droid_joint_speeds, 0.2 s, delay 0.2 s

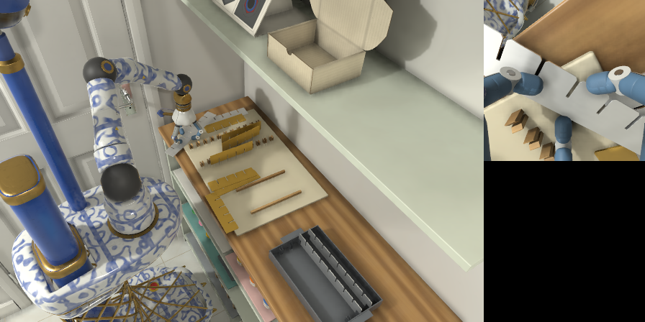R joints -75 53 -54 102 51 59 -20, 413 284 14, -9 -2 -100, 94 34 -9, 46, tips 0 -30 135, 28 15 134, -28 15 134. Torso joints 540. Base. Camera -113 -831 1126, 41 56 -72, 80 -60 -1

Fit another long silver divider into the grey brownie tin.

[-0.06, 0.02, -0.10, 0.00, 0.04, 0.07, -0.03, 0.78, 0.000, 0.008, -0.014, -0.008, -0.002, -0.008, 0.007, -0.003, -0.007, -0.002, 0.000, 0.000, 0.00]
